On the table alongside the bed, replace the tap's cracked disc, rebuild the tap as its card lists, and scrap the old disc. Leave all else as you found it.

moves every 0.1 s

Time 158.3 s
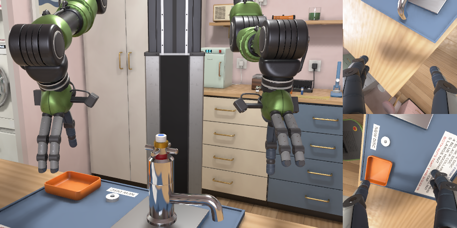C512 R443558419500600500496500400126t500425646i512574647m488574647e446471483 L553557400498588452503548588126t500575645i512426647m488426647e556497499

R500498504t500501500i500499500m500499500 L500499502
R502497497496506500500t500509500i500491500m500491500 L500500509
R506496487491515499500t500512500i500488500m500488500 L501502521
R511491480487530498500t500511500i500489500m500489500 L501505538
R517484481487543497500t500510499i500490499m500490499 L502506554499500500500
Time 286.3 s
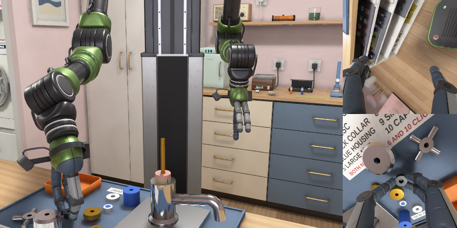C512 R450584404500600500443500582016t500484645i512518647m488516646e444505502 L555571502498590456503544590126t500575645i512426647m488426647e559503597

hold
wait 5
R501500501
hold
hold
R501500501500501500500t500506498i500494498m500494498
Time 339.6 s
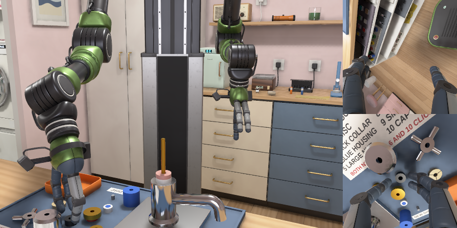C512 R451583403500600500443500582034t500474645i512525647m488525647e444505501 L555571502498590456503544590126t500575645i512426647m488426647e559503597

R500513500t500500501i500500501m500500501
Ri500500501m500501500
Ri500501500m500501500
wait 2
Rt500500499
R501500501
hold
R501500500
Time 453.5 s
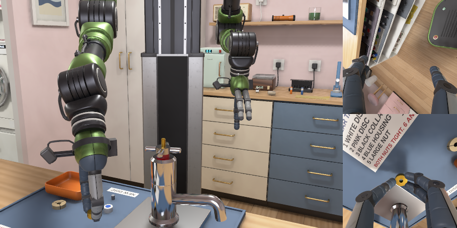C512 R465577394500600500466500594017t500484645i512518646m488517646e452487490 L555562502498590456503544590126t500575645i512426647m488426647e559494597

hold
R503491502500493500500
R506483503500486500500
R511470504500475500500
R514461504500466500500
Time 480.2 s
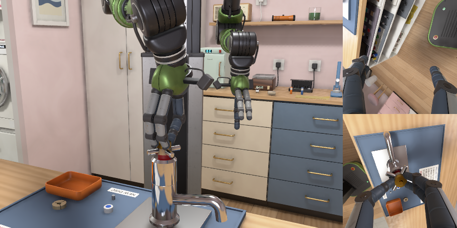C512 R498546402487598483443479421017t500482645i512516647m488517647e469472479 L555562502498590456503544590126t500575645i512426647m488426647e559494597

R501499499500574499500
R500499499500574499500
R499499499499574499500
R499499499499574499500
R498499499499574500500
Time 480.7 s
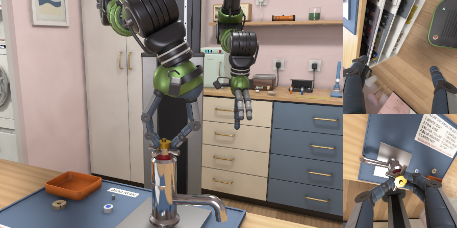C512 R498546401480598503403479511017t500482645i512516647m488516647e467479484 L555562502498590456503544590126t500575645i512426647m488426647e559494597

R498499499499574500500
R498499499499574500500
R497499499499570500500
R498499500498550500500
R498499500
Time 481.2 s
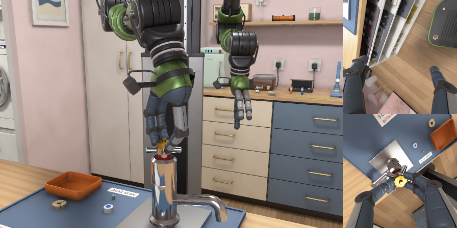C512 R498546401491598518450480584017t500482645i512516647m488516647e467483488 L555562502498590456503544590126t500575645i512426647m488426647e559494597

R499499501499510501500
hold
hold
hold
hold
R499499501499499500500t500509497i500493497m500493497
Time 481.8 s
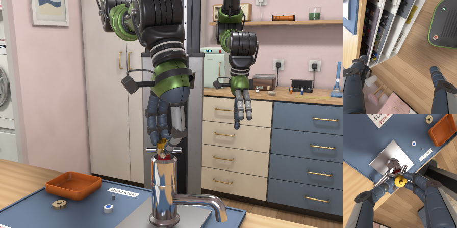C512 R498546401491598518454480587017t500482645i512516647m488516647e467483488 L555562502498590456503544590126t500575645i512426647m488426647e559494597

Rt500502499i500498499m500498499
R499499501500498500500t500499500i500501500m500501500
R499498501499495499500t500498500i500502500m500502500
R499498503491481493500t500497500i500503500m500503500
R498497504484463487500t500496500i500504500m500504500
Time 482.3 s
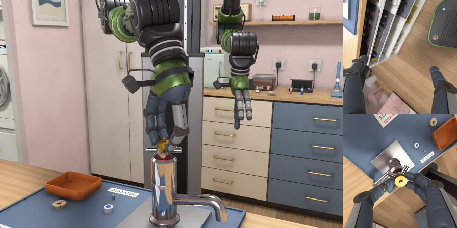C512 R498546401493599512444486581024t500479645i512519647m488520647e466484489 L555562502498590456503544590126t500575645i512426647m488426647e559494597

R498497505486444486500t500498500
R498497504492432491500i500503500m500503500
R499499501497426496500
R501499500499424498500
R501500500500425498500i500501500m500501500
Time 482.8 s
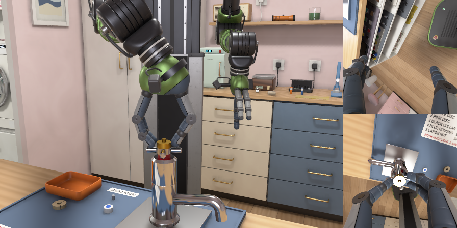C512 R498545402499600499400499499028t500478645i512522647m488523647e461484487 L555562502498590456503544590126t500575645i512426647m488426647e559494597

R501499502501428499500
R500498503501447499500
R500498504501469499500
hold
hold
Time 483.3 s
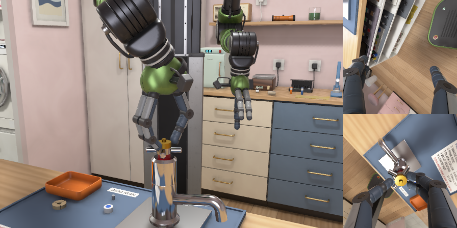C512 R498545402500600500417500444028t500477645i512523647m488523647e464468474 L555562502498590456503544590126t500575645i512426647m488426647e559494597

hold
hold
R499499501500502500500t500504501i500494500m500495500
R499499501500503500500
R499500501499504500500t500505500i500494500m500494500
R499500501499504500500t500506500i500494500m500494500
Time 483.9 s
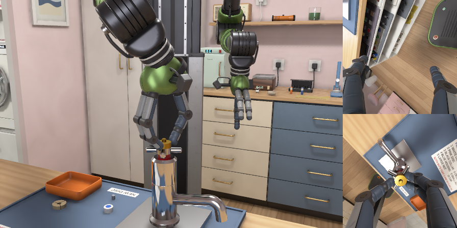C512 R498545402500600500416500446021t500481646i512518647m488518647e464468474 L555562502498590456503544590126t500575645i512426647m488426647e559494597

R500499501500504500500t500501500i500499500m500494500
R500499501500507500500t500504499i500497499m500498499
R500500501500525500500t500509496i500493497m500494497
R500500500500545500500t500514494i500488496m500491496
R499500501500561500500t500515494i500488496m500489496
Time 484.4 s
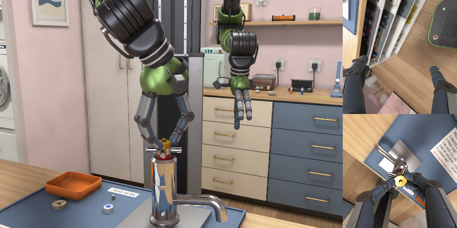C512 R498545402499600500405500468017t500482645i512516647m488517647e462475479 L555562502498590456503544590126t500575645i512426647m488426647e559494597

R499499501500568500500i500489496m500489496
R499499501499571499500i500490496m500488496
R499499501499569499500
R499499501499556499500
R500499502499542499500
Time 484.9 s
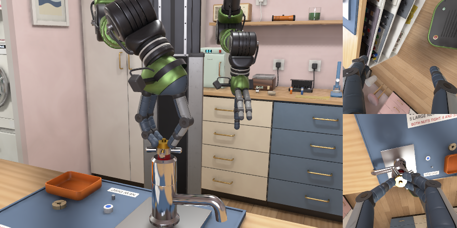C512 R498545401500600500418500558016t500483645i512513646m488518647e461490495 L555562502498590456503544590126t500575645i512426647m488426647e559494597

R500499502499530500500t500514494i500494498m500487495
R501499503499526500500
R501499502500524500500
R500499502500495500500
hold
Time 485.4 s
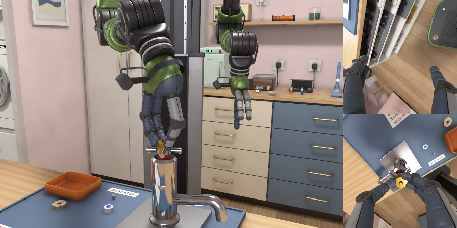C512 R497545401501600500442500581015t500483645i512512646m488519647e462492498 L555562502498590456504544590126t500575645i512426647m488426647e559494597

Ri500496498m500484494
hold
R500499502
R500499502500501500500
R500499502500505500500
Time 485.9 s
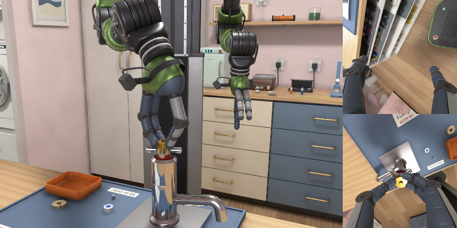C512 R497545401501600500433501574015t500483645i512513646m488518647e461491497 L555562502498590456503544590126t500575645i512426647m488426647e559494597

R500499502500508500500
R500499502500511500500
R500499502500512500500
R500499502500511500500
R500499502500510500500
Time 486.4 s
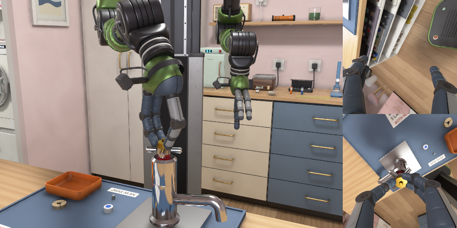C512 R497545401501600500443501582015t500483645i512512645m488519647e462492498 L555562502498590456503544590126t500575645i512426647m488426647e559494597

R500499502500507500500
R501499502500505501500
R501499503500504501500t500512496i500498500m500483494
hold
R501499503500503500500
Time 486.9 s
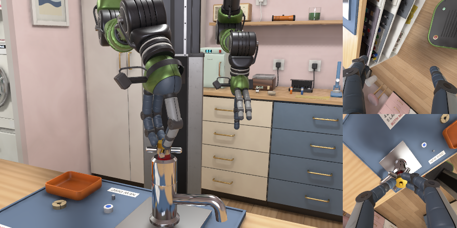C512 R497545401500600500450501587014t500484645i512511646m488519647e462492499 L555562502498590456503544590126t500575645i512426647m488426647e559494597

R501499502500503500500
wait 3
R500499501500500500500
hold
hold
Rm500482493
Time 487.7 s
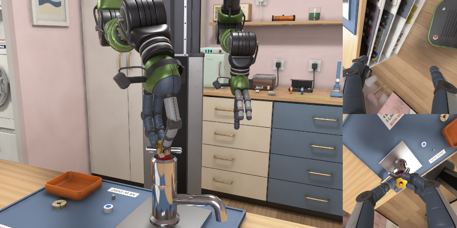C512 R497545401501600499452501588014t500484645i512511646m488519647e462493499 L555562502498590456503544590126t500575645i512426647m488426647e559494597

hold
R500499501
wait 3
R500499502500502500500t500507498i500499500m500488496
R501500503500503500500t500501500i500499500m500498500
R501500503500504500500t500499500i500501500m500501500
R501499503500504500500t500498500i500503500m500502500
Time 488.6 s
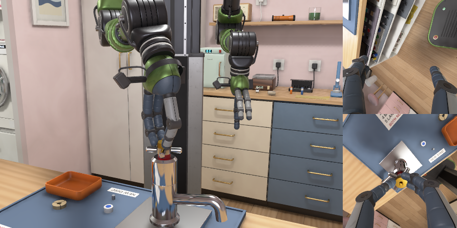C512 R497545401501600499455501589016t500483645i512511646m488521647e462493499 L555562502498590456503544590126t500575645i512426647m488426647e559494597

R501498502500504500500t500497500i500505500m500503500
R501495502500503500500t500494500i500511500m500506500
R501486502t500492500i500513500
R497477503t500495500i500511500m500501499
R485473508500494500500i500505500
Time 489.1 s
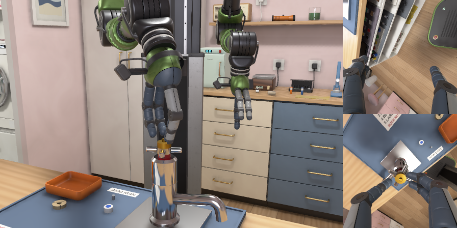C512 R497540401501600499457501590033t500475645i512525646m488526647e463493500 L555562502498590456503544590126t500575645i512426647m488426647e559494597

R469477515500485500500
R453492523501474501500i500499500
R444511527500467501500
R446533526500462500500
R455550522500461500500
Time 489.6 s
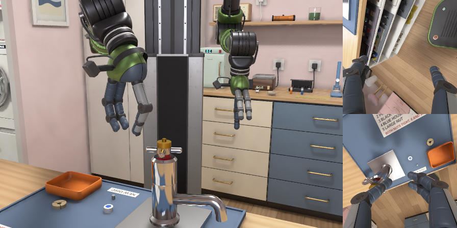C512 R478543410500600500425500567033t500475645i512525646m488525646e454498506 L555562502498590456503544590126t500575645i512426647m488426647e559494597

R466562517500461500500
R475569513500463500500
R481569510500466500500
R485563508500470500500
R489551506500480500500
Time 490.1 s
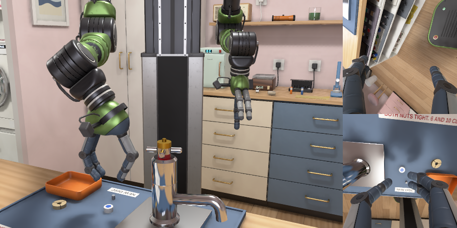C512 R468570415500600500403500523033t500475645i512524646m488525646e448497505 L555562502498590456503544590126t500575645i512426647m488426647e559494597

R494538504
R497522503
R499510502
hold
hold
hold
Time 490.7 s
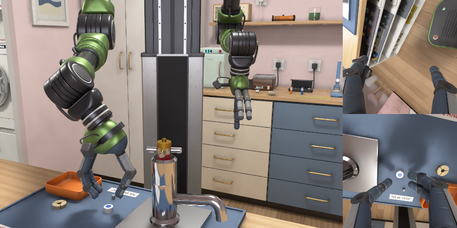C512 R467578416500600500402500518033t500475645i512524646m488525646e448495501 L555562502498590456503544590126t500575645i512426647m488426647e559494597

hold
R501509500t500502500i500498500m500497500
R502518500t500503500
R502523501t500502500
R502520500t500504499i500497499m500497499
R501513501t500500501i500499500m500499500
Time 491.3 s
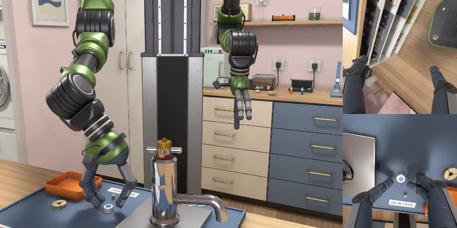C512 R468584416500600500402500518027t500478645i512522646m488522646e448493497 L555562502498590456503544590126t500575645i512426647m488426647e559494597

hold
Rt500498501m500501501
Rt500499500
hold
Rt500499500
Rt500505500i500496501m500494500
hold
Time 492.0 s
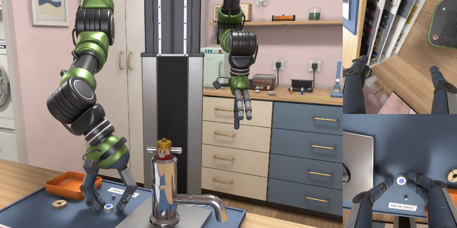C512 R468586415500600500402500518027t500478646i512521646m488522647e448492496 L555562502498590456503544590126t500575645i512426647m488426647e559494597

Rt500505500i500496500
R500500501t500505500i500494500m500494500
Rt500505500m500494500
Rt500505500i500494500m500494500
Rt500503500i500494500m500494500
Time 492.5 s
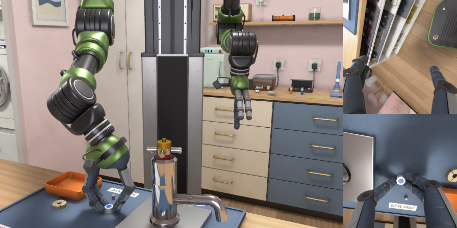C512 R468586415500600500402500518013t500485646i512515647m488515647e448492496 L555562502498590456503544590126t500575645i512426647m488426647e559494597

Rt500502499i500498499m500497499
Rt500505498i500496498m500495498
Rt500508496i500495497m500494497
Rt500508497
Ri500494498m500494498
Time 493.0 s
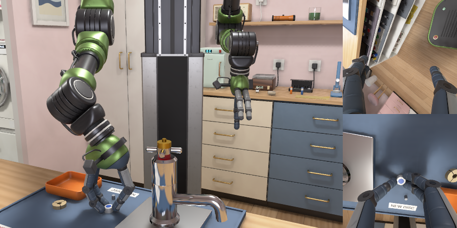C512 R468586415500600500402500518011t500486645i512514647m488514647e448492496 L555562502498590456503544590126t500575645i512426647m488426647e559494597

R500494501
R500484501
R501469500
R503457500
R507445498
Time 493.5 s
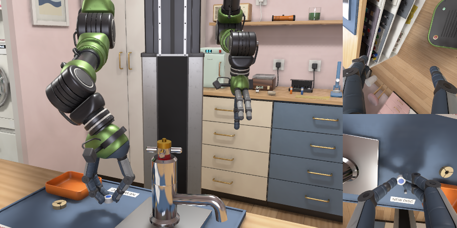C512 R468578415500600500402500518011t500486645i512514647m488513647e448495500 L555562502498590456503544590126t500575645i512426647m488426647e559494597

R511437497
R515431494
R519428492
R527432489
R537439484
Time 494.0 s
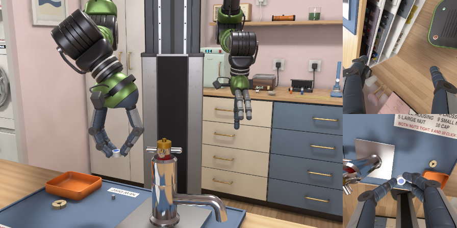C512 R475551412500600500402500518011t500486645i512514647m488513647e450496502 L555562502498590456503544590126t500575645i512426647m488426647e559494597

R547454480
R553471477500499500500
R551487479
R542496483
R528499489
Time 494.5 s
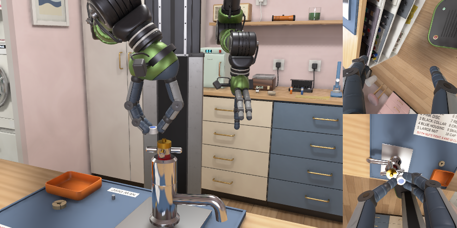C512 R493539404500600500401500517011t500486645i512514647m488513647e459487491 L555562502498590456503544590126t500575645i512426647m488426647e559494597

R514499495
hold
hold
hold
hold
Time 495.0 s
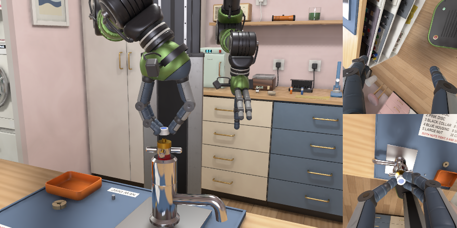C512 R498539402500600500401500517011t500486645i512514647m488513647e461485489 L555562502498590456503544590126t500575645i512426647m488426647e559494597

R500506501
R500511501
R500511502
hold
hold
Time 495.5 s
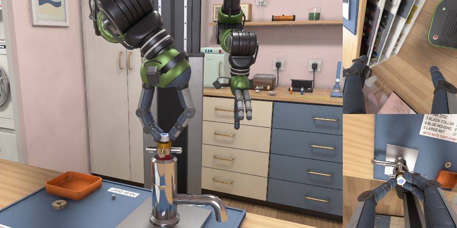C512 R498542402500600500401500517011t500486645i512514647m488513647e461485489 L555562502498590456503544590126t500575645i512426647m488426647e559494597

hold
R499499501500502500500t500505498i500495498m500495498
R500499501500503500500t500502500i500498500m500498500
R500499501500504500500t500499500i500501500m500501500
R500499501500503500500t500498500i500502500m500502500
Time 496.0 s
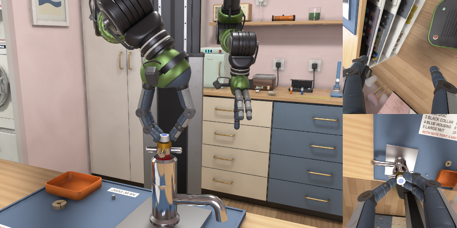C512 R498542402500600500402500520013t500485646i512515647m488514647e461486490 L555562502498590456503544590126t500575645i512426647m488426647e559494597

R500498501500503500500t500497500i500503500m500504500
R499496501500503500500t500496500i500504500m500505500
R500492501t500495500i500505500m500505500
R500488501i500503500
R500489500t500498500
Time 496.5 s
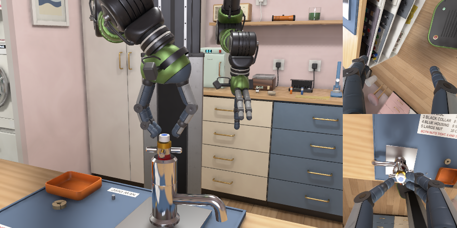C512 R498540402500600500403500523023t500480646i512520647m488520647e461486490 L555562502498590456503544590126t500575645i512426647m488426647e559494597

hold
hold
R499499501
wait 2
Rt500505500i500494500m500493500
hold
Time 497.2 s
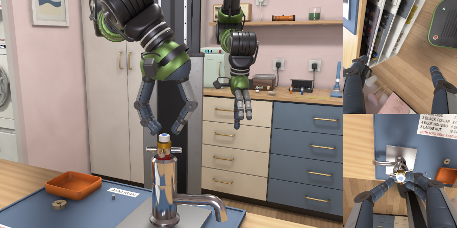C512 R498539402500600500403500523022t500480646i512519647m488519647e461486490 L555562502498590456503544590126t500575645i512426647m488426647e559494597

Rt500505500i500494500
Rt500505500i500494499m500495499
Rt500504499m500496499
Rt500511495i500491496m500490496
Rt500503499i500497499m500497499
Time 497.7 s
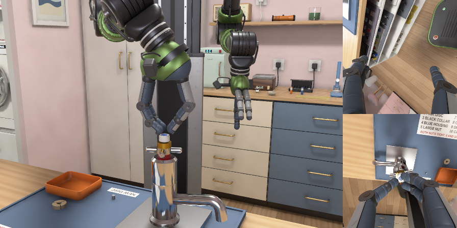C512 R498539402500600500403500523004t500489644i512510646m488510646e461486490 L555562502498590456503544590126t500575645i512426647m488426647e559494597

Rt500507497i500495498m500494498
R500502501t500497502i500502501m500502501
R500506501t500496503i500503502m500504502
R500510501t500495503
R499512501m500503501
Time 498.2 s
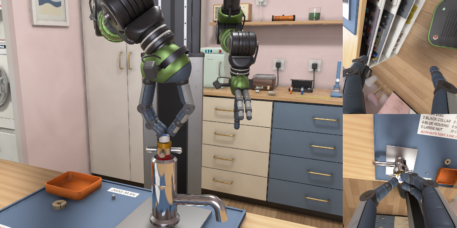C512 R498540402500600500403500523004t500488646i512510646m488509646e461486490 L555562503498590456503544590126t500575645i512426647m488426647e559494597

R499513502i500502501
Ri500502501m500502501
Ri500503502m500503502
Rm500504503
Ri500504503m500505503
Ri500505503
R500510502t500495500i500510503m500510503
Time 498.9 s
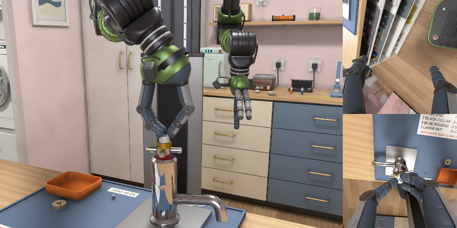C512 R498540402500600500403500524004t500488646i512509645m488509645e461485489 L555562503498590456503544590126t500575645i512426647m488426647e559494597

R500505502t500490500i500518503m500518503
R500499502i500520503m500520503
R498498502i500520503m500520503
R498496501i500508501m500510501
R498497502i500497499m500497499
